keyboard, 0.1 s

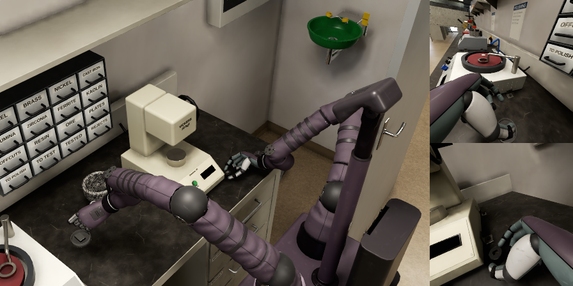R 105 1428 1521, -75 62 -23, -29 0 96, 23, tips 15 14 140, 15 68 140, 7 35 80, -9 33 70, -22 31 63. L -418 1295 1145, -48 75 45, 68 0 73, 31, tips 15 -9 140, 15 -74 140, 7 -35 80, -9 -32 70, -22 -31 62. Camera 1445, 2 64 77, 100 -3 0

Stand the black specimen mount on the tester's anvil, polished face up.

R> x5 thumb 0 3 1 index 0 -1 0 L> x1
